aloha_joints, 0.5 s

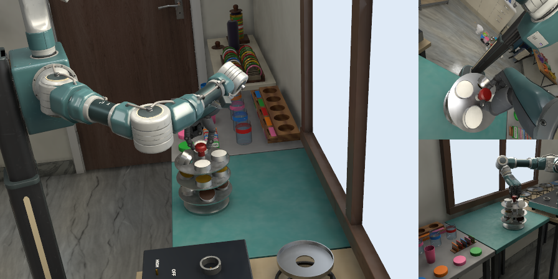R joints 82 60 -81 96 119 -112 -116, 419 -261 1000, 0 0 -100, -93 36 0, 17, tips 15 24 124, 15 67 125, 7 45 63, -10 43 56, -22 41 51. Torso joints 705. Base. Camera 23 -1631 1745, 26 85 -46, 94 -34 -9
[1.438, 1.047, -1.413, 1.671, 2.075, -1.949, -2.031, 0.17, 0.015, 0.024, 0.124, 0.015, 0.067, 0.125, 0.007, 0.045, 0.063, -0.010, 0.043, 0.056, -0.022, 0.041, 0.051, 0.705, 0.000, 0.000, 0.000]

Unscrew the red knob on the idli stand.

[1.383, 1.239, -1.358, 1.757, 2.151, -1.589, -1.528, 0.24, 0.015, 0.019, 0.124, 0.015, 0.073, 0.125, 0.007, 0.045, 0.065, -0.010, 0.042, 0.057, -0.022, 0.041, 0.052, 0.705, 0.000, 0.000, 0.000]
